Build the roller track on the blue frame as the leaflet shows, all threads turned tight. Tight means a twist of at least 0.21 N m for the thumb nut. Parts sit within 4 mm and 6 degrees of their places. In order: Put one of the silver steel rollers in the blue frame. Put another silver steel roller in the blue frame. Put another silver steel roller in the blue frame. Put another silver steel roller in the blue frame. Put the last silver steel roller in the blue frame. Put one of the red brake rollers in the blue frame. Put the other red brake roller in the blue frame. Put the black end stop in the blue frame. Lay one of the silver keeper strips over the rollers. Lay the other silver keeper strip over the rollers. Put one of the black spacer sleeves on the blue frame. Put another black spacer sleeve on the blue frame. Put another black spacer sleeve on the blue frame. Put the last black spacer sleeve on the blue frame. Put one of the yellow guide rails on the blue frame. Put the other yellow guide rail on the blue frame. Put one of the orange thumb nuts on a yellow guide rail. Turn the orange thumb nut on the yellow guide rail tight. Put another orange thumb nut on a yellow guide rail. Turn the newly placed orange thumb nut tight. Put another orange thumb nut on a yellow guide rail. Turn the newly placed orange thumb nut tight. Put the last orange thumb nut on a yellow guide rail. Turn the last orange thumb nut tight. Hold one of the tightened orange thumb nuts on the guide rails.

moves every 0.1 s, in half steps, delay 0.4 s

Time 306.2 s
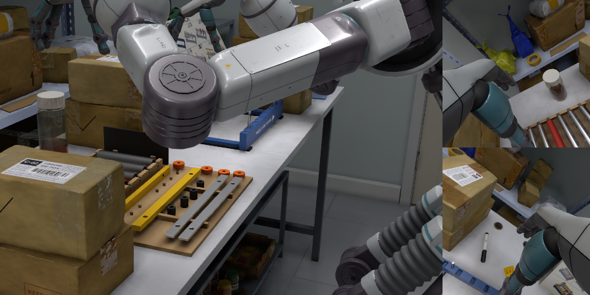C520 R486589720500600500404500528119t521486652i530630654m506630655e588612746 L426565590500600500596500471119t522514652i530370654m506370654e490566488

hold
B495498500
B483493500
B468487500
B456482499
B451480499
B455482499
B466487500
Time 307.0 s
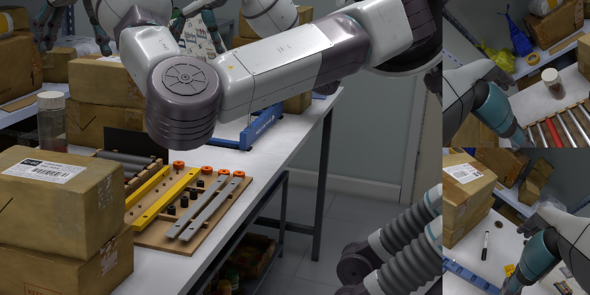C520 R489590720501600500404501527119t521486652i530630654m506630655e591612746 L429566590501600500596499471119t522514652i530370654m506370654e492566488

B483494500
hold
hold
hold
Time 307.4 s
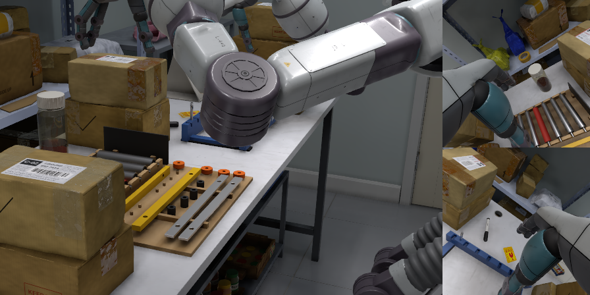C520 R514588723500600500404500528119t521486652i530630654m506630655e615612748 L454564593499600500596501471119t522514652i530370654m506370654e515566491

hold
hold
hold
hold
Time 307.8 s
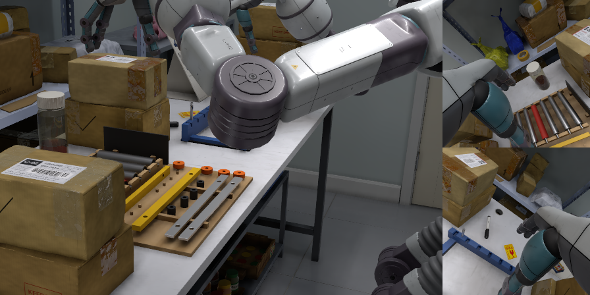C520 R512590722501600500404501528119t521486652i530630654m506630655e615612748 L452566592500600500596500471119t522514652i530370654m506370654e516566491

hold
hold
hold
R502496501 L502496501
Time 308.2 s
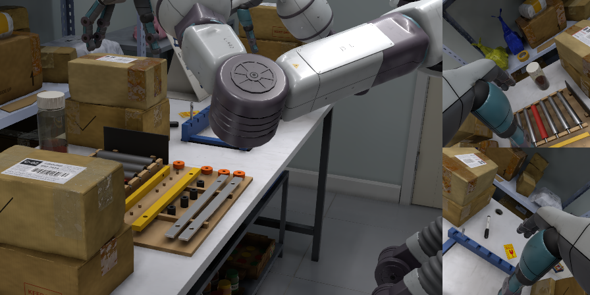C520 R513589723500600500404500528119t521486652i530630654m506630655e615612748 L453565593500600500596500471119t522514652i530370654m506370654e516566491

R500484500e504482504 L500484500e499504511
R498468499e507460508 L500466500e499498520
R500450500501500503500e509442509 L500448500501500503500e500484522
R500440500e504438509 L502440501e500476522
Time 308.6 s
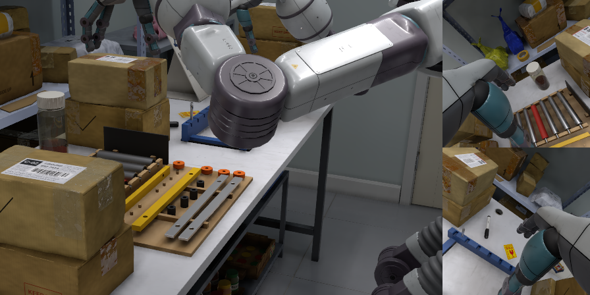C520 R513589723500600500404500528119t521486652i530630654m506630655e615612748 L453565593500600500596500471119t522514652i530370654m506370654e516566491

R502438501e503438508 L503438499e500470522
R500446500e504442504 L502446501e502466519
R500456500e511448501 L500456500e507466513
R500456500e512446499 L500456500e508464511
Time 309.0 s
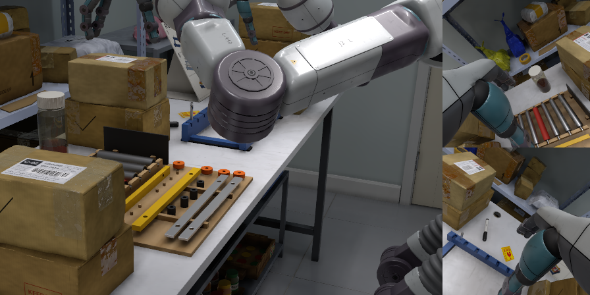C520 R513580723499600500404499528119t521486652i530630654m506630655e616602750 L453555593499600501596501471119t522514652i530370654m506370654e516564495

R500456500e514446498 L500456500e511462510
R500456500e516444499 L500456500e512462511
R500462500e519444498 L500462500e516468513
R502476501e525450495 L500478500e520474513
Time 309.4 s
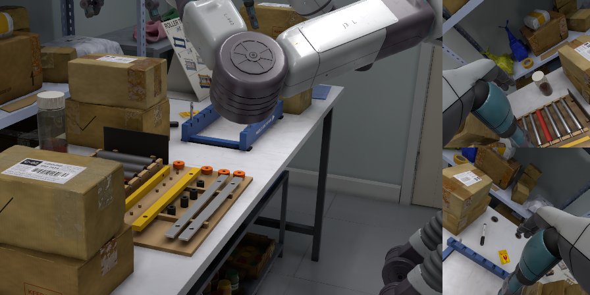C520 R513569723499600500404499528119t521486652i530630654m506630655e617590751 L453544593499600501596501471119t522514652i530370654m506370654e517556498

R500498500499500497500e525468495 L497500501499500497500e519492512
R500508500 L497510501e509506509
hold
R498500499
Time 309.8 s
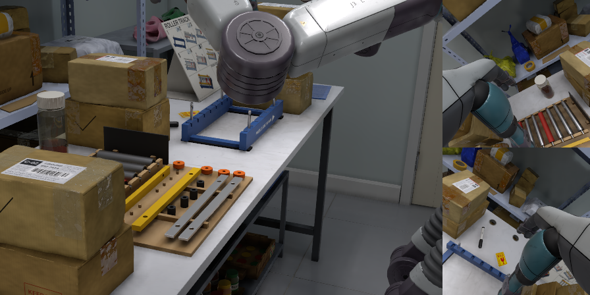C520 R513561723499600500404499528119t521486652i530630654m506630655e621579750 L453536593499600501596501471119t522514652i530370654m506370654e520550501

hold
hold
Li499500500m500502500
Li497500500m500524498
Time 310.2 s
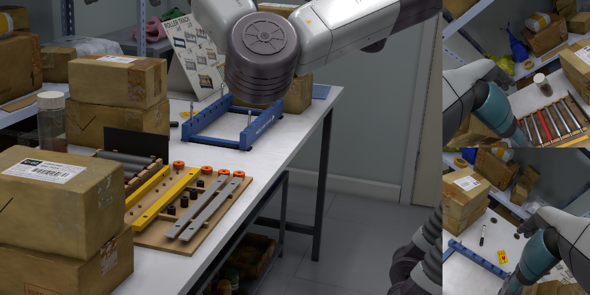C520 R513563723501600500404501528119t521486652i530630654m506630655e623578750 L453539593501600500596499471119t522514652i530370654m506370654e521551502

Li494500500m500554482
Li493500499m502567454
Lm503550448
Lm502523461
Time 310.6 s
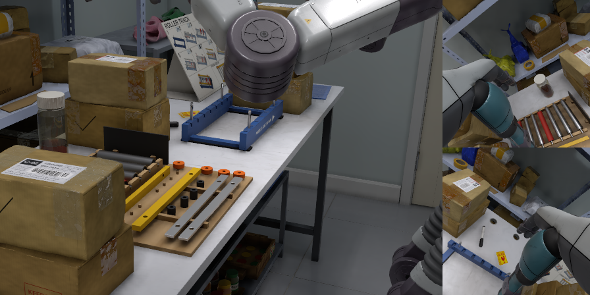C520 R513562723500600500404500528119t521486652i530630654m506630655e623577750 L453538593500600500596500471119t522514652i529370654m506376654e521550502

Lm501506484
L500500500m500502492
Lm500500494
Le501484489
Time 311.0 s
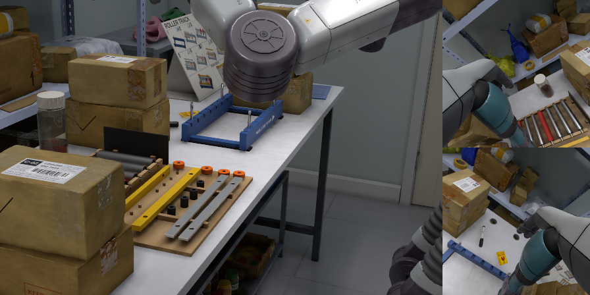C520 R513562723500600500404500528119t521486652i530630654m506630655e622577750 L453538593500600500596500471085t522514652i522374654m508443607e521550502

Lm500500498e501462471
Le503444459
Le506440458
Le507438461
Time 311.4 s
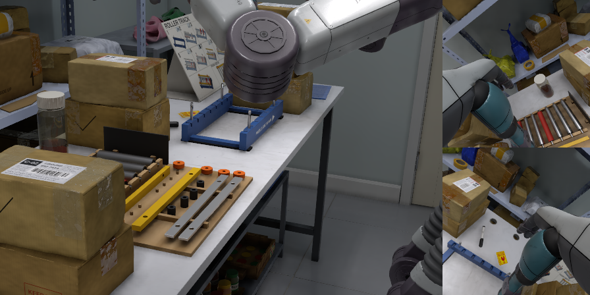C520 R513562723500600500404500528119t521486652i530630654m506630655e623577750 L453538593500600500596500471084t522514652i522374654m508445593e521550501

Le507440463
Le506442465
Le507440468
Le507442472
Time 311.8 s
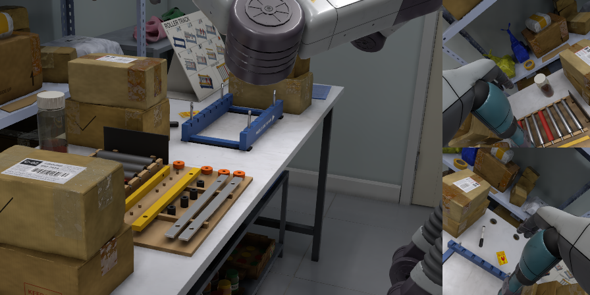C520 R513562723500600500404500528119t521486652i530630654m506630655e623577750 L453538593500600500596500471084t522514652i522374654m508446593e522541495

Le508444475
Le509446478
Le510446480
Le509446482
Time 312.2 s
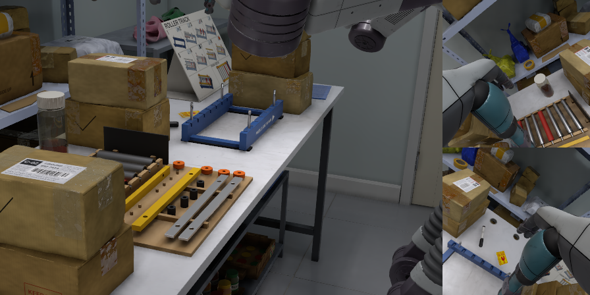C520 R513562723500600500404501528119t521486652i530630654m506630655e623577750 L453538593500600500596500471084t522514652i522374654m508446593e523529488

L499500497
hold
hold
hold
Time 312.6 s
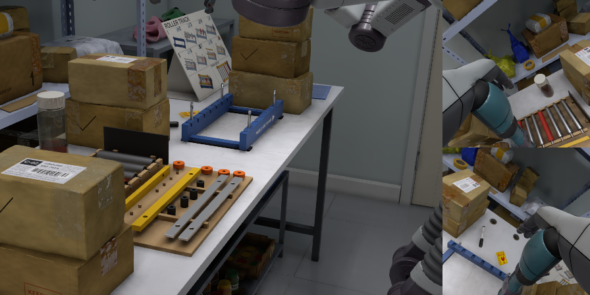C520 R513562723500600500404500528119t521486652i530630654m506630655e623577750 L453538593500600500596500471084t522514652i522374654m508446593e525515483

hold
R504500502 L500498504i499501500e499492502
R522494509 L497498523t500497501i499504500
R546490516500502500500 L493500548500502500500t500493501i500507500
R571486527500504500500 L491508576500512500500t500490501i500507499
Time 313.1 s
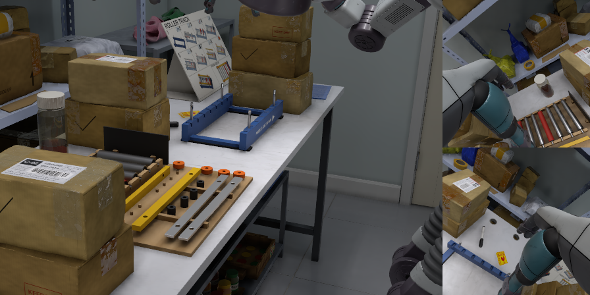C520 R513562723500600500404500528119t521486652i530630654m506630655e622577750 L453538593500600500596500471084t522514652i522374654m508446593e525514482

R587484533500504500500 L488512590500524500500t500489501i500507499
R594480536500506500500 L489528584500534500500t500490500i500507499
R596480535498506499500e603466532 L492544568499536502500t500490500i500508500e480518535
R592480531499506497500e612446539 L493558544500536500500t500489500i500510500e492522516
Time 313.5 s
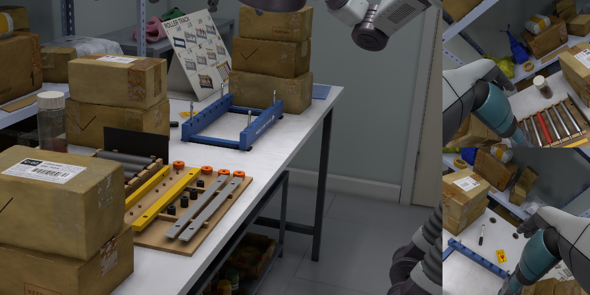C520 R519561724500600500404500528119t521486652i530630654m506630655e630576752 L452538599500600500595500470075t522509653i521382656m508446593e521513489

R587480531501506498500e623426540 L495556527502536501500t500489500i500511500
R587482533501506498500e613442524 L496560516502536501500t500489500i500511500
R590482535498506499500 L499566511502536501500t499490500i500511500
R594482536498506499500 L500568509502538501500t500490500i501511500
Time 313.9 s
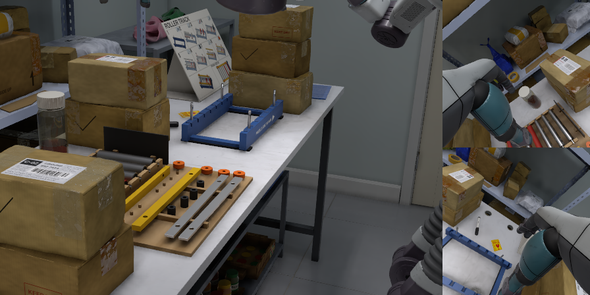C520 R536558731500600500405500532119t521486652i530630654m506630655e645573756 L450544614501600499587499452059t522498653i522391655m508446593e516516496

R594480541500508500500 L498566508502538501500t500491500i501511500
R593482543501508498500 L496564507500538500500t500491500i500505500
R593484543499508497500 L498564508500538500500t500490500i500505500
R592484544500508496500e557520473 L498562508501538498500t500497499i500505499m500500499
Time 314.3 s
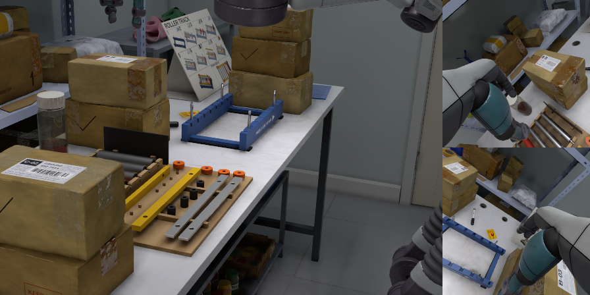C520 R554554738500600500407500536119t521486652i530630654m506630655e668564761 L450556618500600500572500431040t522485653i522404655m508446593e516522497

R592484549500508496500e582490481 L498562508501538498500t500501500i500501500m501500500
R591488551501508498500e590484476 L498562508500538500500t500499500i500501500m501500500
R591498551501508498500e598488467 L501564507500538500500t500499500m500500501
R586518543501508498500e598498453 L499562506500538500500t501486497i502513497m500500498
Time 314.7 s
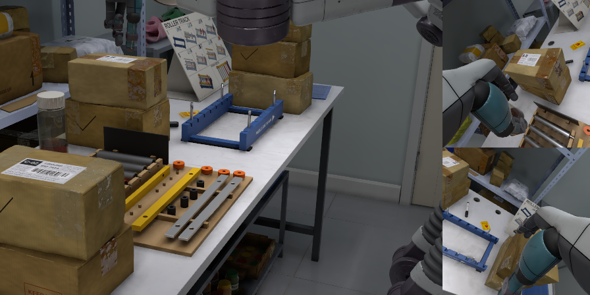C520 R575550747499600499409499541119t521486652i530630654m506630655e682574751 L449570620499600500548500412023t521472653i522413655m508446593e517530499

R578534537501508498500e579520441 L498558508500536500500t500498500i500501500m499500500
R568558525499508497500e557548428 L497564510500536500500t500497500i500502500
R556576517501508498500e546562418 L497568510500536500500t499504502i499493502
R543592508501508498500 L497572510499538502500t500502501
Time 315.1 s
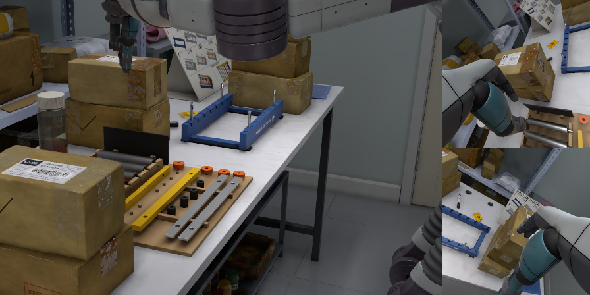C520 R594548757499600500411499546119t521486652i530630654m506630655e702572744 L449583621500600500523500403021t522472653i523415655m509446593e516537503

R532598498501508498500 L498578508497538501500e492532547
R522600493500508500500 L498582508498538499500e491530554
R517602488500506500500 L497588510500538500500e493532557
R515604488500506500500 L501592507500530500500
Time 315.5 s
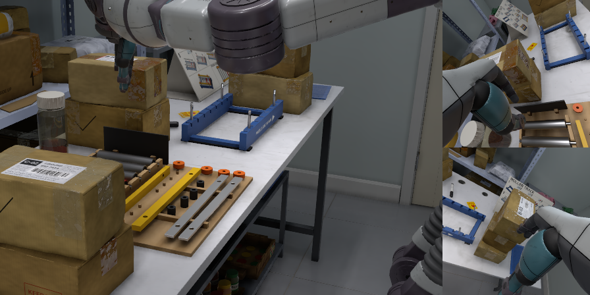C520 R606558762500600500414500550119t521486652i530630654m506630655e710580733 L449594623500600501500501400015t521468653i523418654m508446593e515542509

R512600486502506501500 L497570505499516502500
R512602486502506501500 L500546500
R513602487500504500500
R513590488500504500500
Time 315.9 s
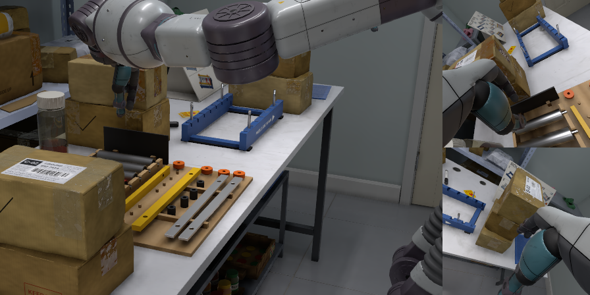C520 R612582760500600499417500555119t521486652i530630654m506630655e719593709 L449614625500600501470501405018t521469654i523416655m508446593e514551521

R510572489 L500498500
R505548494500502500500
R502522496
hold
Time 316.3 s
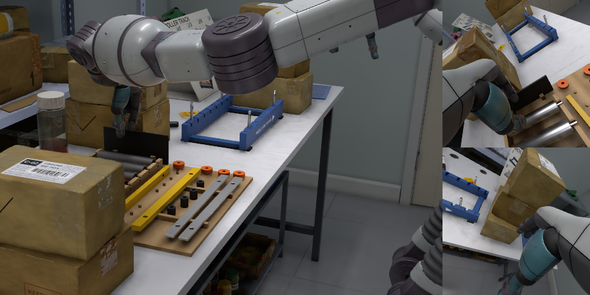C520 R614600758500600500419500558119t521486652i530630654m506630655e723598696 L449622625500600500466500406018t521469654i523416655m508446593e514554524

R500500500
hold
L498512499503500499500t500499500i500501500
L496534498506500496500
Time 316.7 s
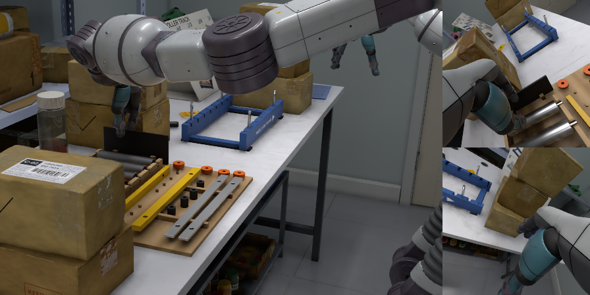C520 R615610756500600500419500559119t521486652i530630654m506630655e725600687 L449622625499600500466500406018t521469654i523416655m508446593e514554523

L496560496509500496500
L496574496512500495500e512538517
L496568498511500496500
L496548498
L498528499
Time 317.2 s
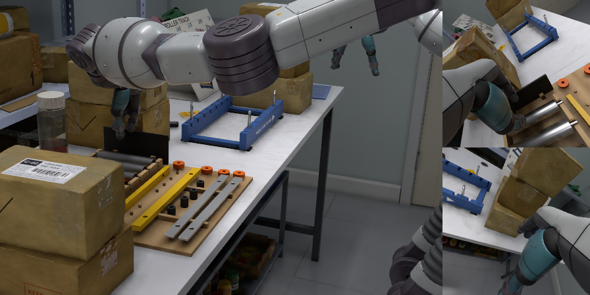C520 R615610756500600500419500559119t521486652i530630654m506630655e725600687 L448625625500600502466502406017t521469654i523416655m508446593e515555524

L500520500
L502518501
L500516500
L498512499
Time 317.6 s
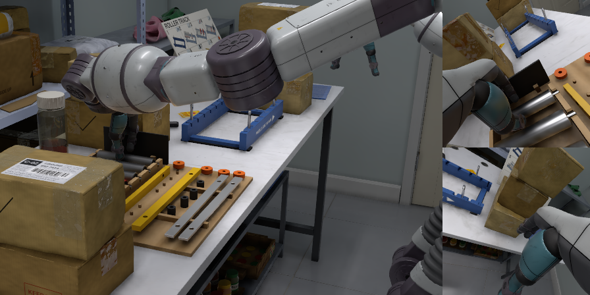C520 R615610756500600500419500559119t521486652i530630654m506630655e725600687 L448638625503600509467509406017t522468654i523417655m508446593e517562528

L499510497
hold
Lt499501500
hold
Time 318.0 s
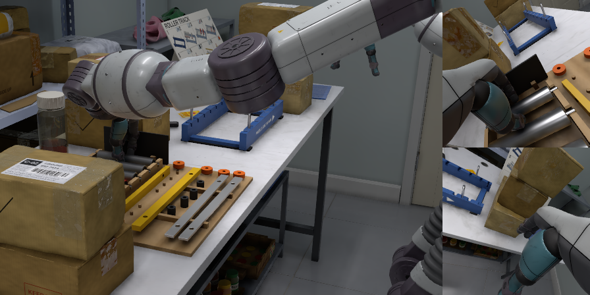C520 R615610756500600500419500559119t521486652i530630654m506630655e725600687 L448641625503600508467509406016t522467653i523417655m508446593e517564529

Lt499500500i500505500
Li501506500
Li501506500
Lt500499500i500502500
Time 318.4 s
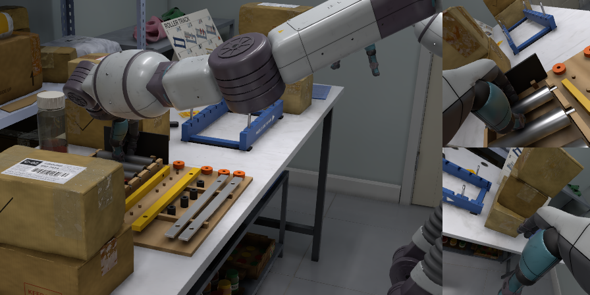C520 R615611756500600500419500559119t521486652i530630654m506630655e725600687 L448641625503600508467508406015t522467653i523417655m508446593e517564529

Lt501494499i501507498m500500499
Lt501488497i502512496m500500496
Lt501484496i502516495
Lm500500496
